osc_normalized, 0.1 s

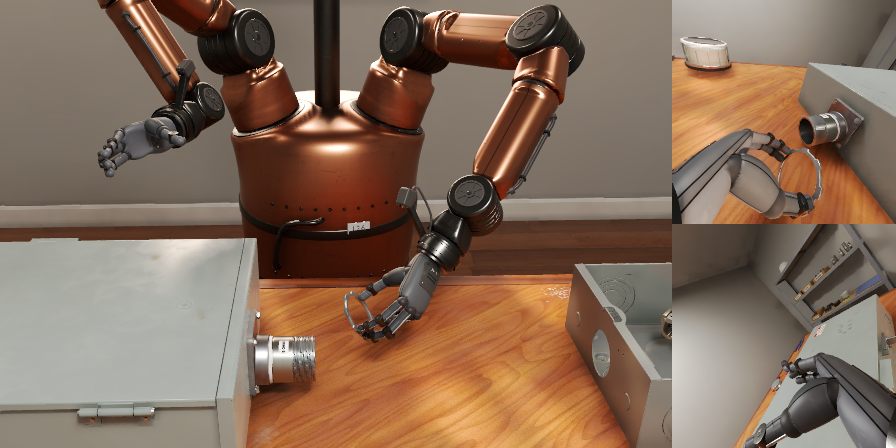R 497 -259 291, 95 32 5, 32 -94 -11, 81, tips 13 -10 103, 18 89 104, 3 90 105, -11 90 102. L 577 43 74, -17 -79 -58, -96 1 27, 53, tips 12 -7 105, 20 -72 105, 6 -72 105, -8 -36 47. Camera 1448 -24 634, -90 3 -44, 3 100 0

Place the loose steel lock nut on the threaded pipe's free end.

[0.000, 0.000, 0.000, 0.000, 0.000, 0.000, -1.00, 0.000, 0.000, 0.000, 0.000, 0.000, 0.000, 0.000, 0.000, 0.000, 0.000, 0.000, 0.000, 0.049, 0.013, -0.003, -0.094, 0.043, 0.047, 0.04, 0.000, 0.000, 0.000, 0.000, 0.000, 0.000, 0.000, 0.000, 0.000, 0.000, 0.000, 0.000]
